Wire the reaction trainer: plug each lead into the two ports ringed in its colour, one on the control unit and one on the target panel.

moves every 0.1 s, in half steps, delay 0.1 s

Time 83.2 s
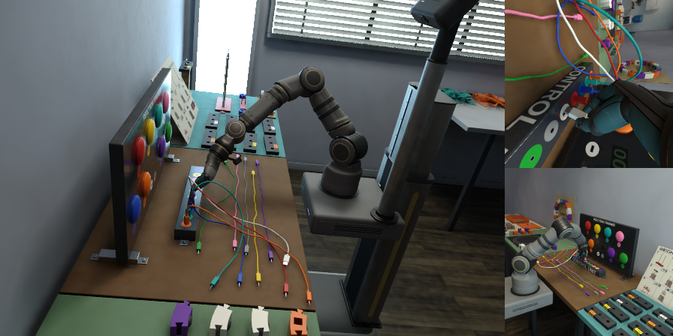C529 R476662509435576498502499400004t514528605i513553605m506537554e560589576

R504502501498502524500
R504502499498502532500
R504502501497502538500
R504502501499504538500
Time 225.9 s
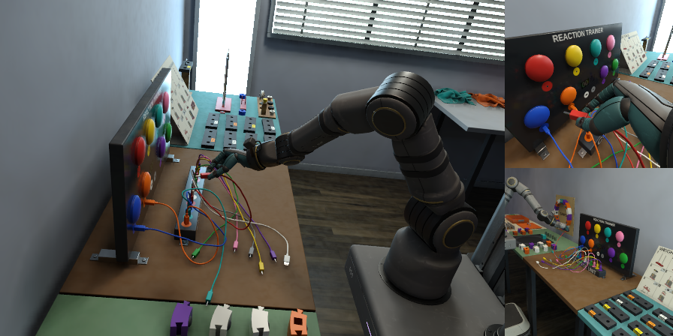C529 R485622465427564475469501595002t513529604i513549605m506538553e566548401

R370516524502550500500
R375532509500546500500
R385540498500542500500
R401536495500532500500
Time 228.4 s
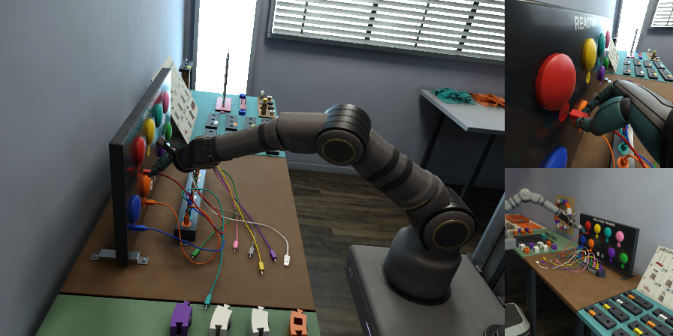C529 R453628468430572500500500600002t513529604i514549606m506537555e551564409

R490496496500488500500t502514495i502486495
R486496498500484500500t502515494i502486494m500500499
R484498497500484500500t503516494i503484493m500501498
R484500497500486500500t503518492i504481491
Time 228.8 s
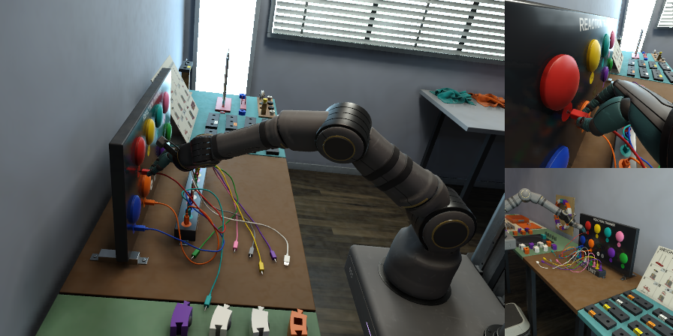C529 R452628468431572496494500600001t514530604i513549605m506537554e552564411

R483500493500488500500t503521491i504478490
R483500491t503524488i504475487
R483500491t504527486i506473485
R485502493t504529484i507470482
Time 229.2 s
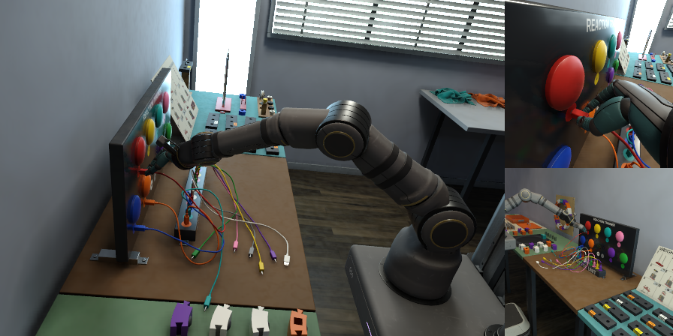C529 R451628467431572493489500599000t514531603i513549605m506538553e552564414

R487500496
hold
hold
hold
R495500495t503522490i505476488
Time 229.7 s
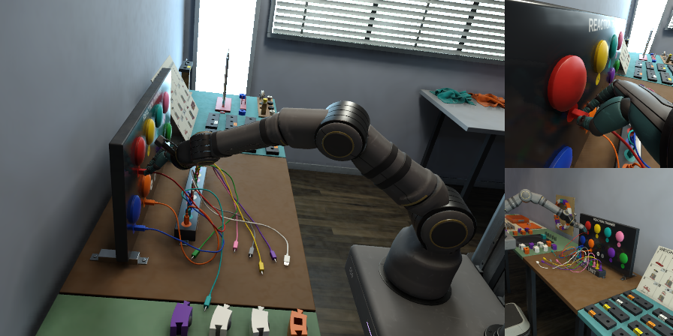C529 R450628468431572493489500599000t514531603i513549605m506538553e551564414

R499500494t501508497i502491497
R507498495t500499500i500501500
R515492495i500499500
R531472499t500499500i500499500
R550450505500496500500t500498500i500499499
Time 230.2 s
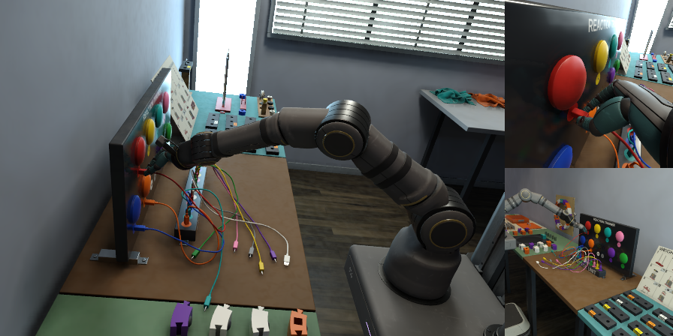C529 R451627467431572492489500599003t514530603i513553606m506538553e553562413

R568424508498484502500t500495500i500502499
R583414512498472502500t499494501m500501503
R599440513497460504500t499495501i500504500m500499505
R612480511497454504500t499496501m500497505
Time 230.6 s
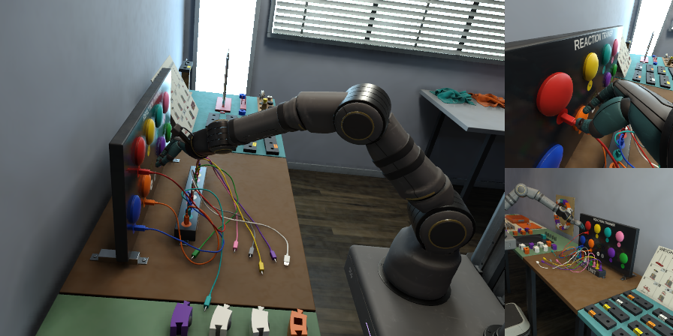C529 R461617468431571486481501598008t514526604i513554605m506538554e565550418

R623524505499452504500m499499505e599456570
R625554504500454502500i500501500m499501503
R628572502498454502500m500501503
R628580502498456502500m500500502
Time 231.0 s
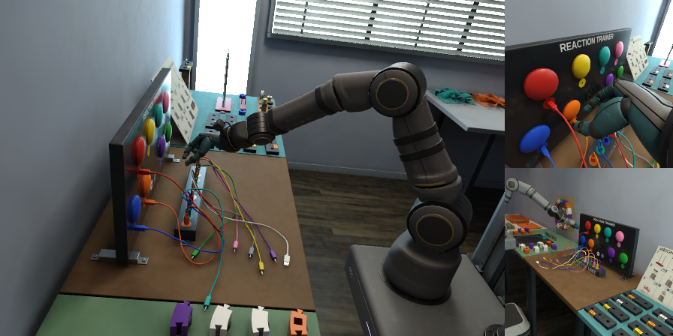C529 R480619469435570470458500591011t513523604i513556605m505537560e579544427

R630582502495456503500
R631582505495456503500m500500501
R631580507496456501500m500500501
R632578509496456501500
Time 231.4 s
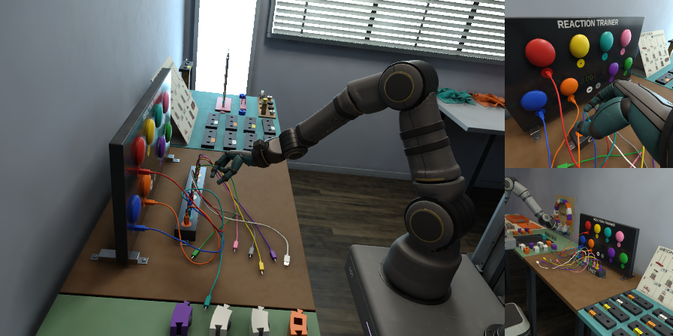C529 R500631470443569455438500579011t513523604i513556605m505537562e583545435

R630574509496456501500
R632572509496456501500
R632570511496456501500
R632570513496456501500
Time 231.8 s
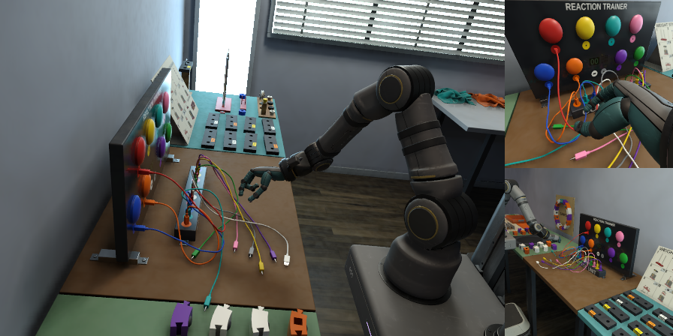C529 R520643471454567442422501562011t513523604i513556605m505537562e586551444

R632570513496456501500
R626574510496456501500
R609586505496456501500
R586600497497454504500
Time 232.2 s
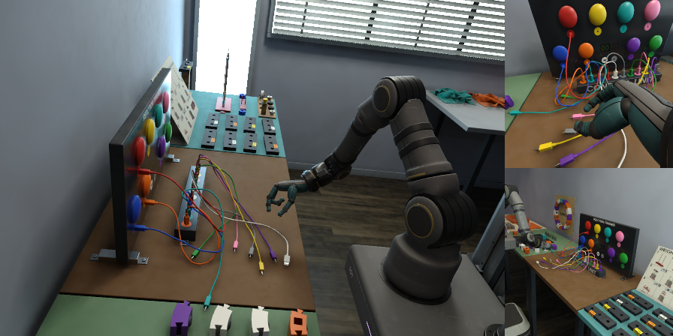C529 R541654472469566431409501542011t513523604i513556605m505537562e589561455

R554598491498460502500
R527584486498470502500
R508556489500482500500
hold
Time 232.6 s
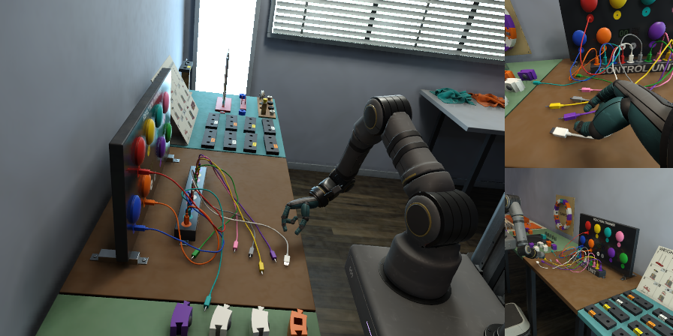C529 R550668471483564425403500523011t513523604i513556605m505537562e588574463

hold
hold
R498500498500500500500
hold
R498500498
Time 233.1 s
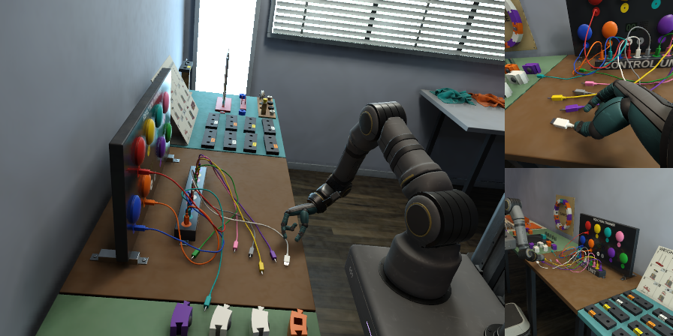C529 R551671470484564425402500520011t513523604i513556605m505537562e588575463

R496508487
R492518474500498500500
R490528462
R489534458500496500500
